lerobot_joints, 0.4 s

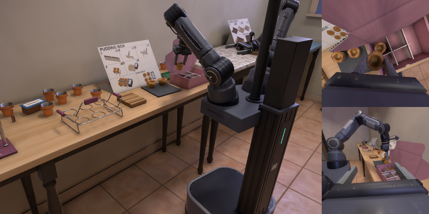R joints 56 19 14 117 49 90 29, 338 -231 247, 19 98 -7, 98 -18 11, 110. L joints 6 41 41 96 -58 62 37, 510 70 159, 24 -2 -97, -35 -93 -7, 50. Torso joints 556. Base. Camera -699 1095 598, 73 -53 -44, -58 -82 3
{"right_j1.pos": 56.0, "right_j2.pos": 18.6, "right_j3.pos": 14.0, "right_j4.pos": 116.9, "right_j5.pos": 48.9, "right_j6.pos": 90.3, "right_j7.pos": 28.8, "right_grip.pos": 100, "left_j1.pos": 5.8, "left_j2.pos": 40.7, "left_j3.pos": 40.9, "left_j4.pos": 96.1, "left_j5.pos": -57.7, "left_j6.pos": 62.1, "left_j7.pos": 36.9, "left_grip.pos": 46, "t1.pos": 556.0, "forward.pos": 0.0, "left.pos": 0.0, "turn_left.pos": 0.0}

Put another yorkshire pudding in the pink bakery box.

{"right_j1.pos": 56.0, "right_j2.pos": 18.6, "right_j3.pos": 14.0, "right_j4.pos": 116.9, "right_j5.pos": 48.9, "right_j6.pos": 90.3, "right_j7.pos": 28.8, "right_grip.pos": 100, "left_j1.pos": -5.8, "left_j2.pos": 52.4, "left_j3.pos": 39.8, "left_j4.pos": 84.0, "left_j5.pos": -60.3, "left_j6.pos": 67.1, "left_j7.pos": 31.6, "left_grip.pos": 44, "t1.pos": 556.2, "forward.pos": 0.0, "left.pos": 0.0, "turn_left.pos": 0.0}
